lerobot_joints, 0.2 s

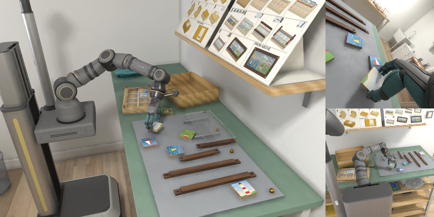R joints -12 60 -67 73 17 77 90, 449 -291 55, 1 0 -100, -68 -74 0, 53, tips 13 7 105, 18 73 106, 3 73 105. Torso joints 439. Base. Camera 276 -1254 631, 19 87 -45, 97 -23 -3
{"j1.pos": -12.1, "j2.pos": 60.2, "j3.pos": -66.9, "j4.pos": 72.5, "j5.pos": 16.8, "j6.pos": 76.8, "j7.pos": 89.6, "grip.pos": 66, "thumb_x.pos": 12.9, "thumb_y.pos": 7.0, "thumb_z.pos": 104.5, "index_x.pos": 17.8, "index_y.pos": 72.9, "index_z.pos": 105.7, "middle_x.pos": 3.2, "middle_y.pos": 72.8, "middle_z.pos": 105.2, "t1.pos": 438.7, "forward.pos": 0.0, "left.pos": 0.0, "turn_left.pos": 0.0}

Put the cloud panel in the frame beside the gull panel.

{"j1.pos": -21.1, "j2.pos": 53.4, "j3.pos": -69.4, "j4.pos": 81.9, "j5.pos": 13.3, "j6.pos": 67.3, "j7.pos": 78.6, "grip.pos": 47, "thumb_x.pos": 13.1, "thumb_y.pos": 20.2, "thumb_z.pos": 103.4, "index_x.pos": 17.5, "index_y.pos": 64.3, "index_z.pos": 105.6, "middle_x.pos": 3.3, "middle_y.pos": 66.0, "middle_z.pos": 104.3, "t1.pos": 438.3, "forward.pos": 0.0, "left.pos": 0.1, "turn_left.pos": 0.0}
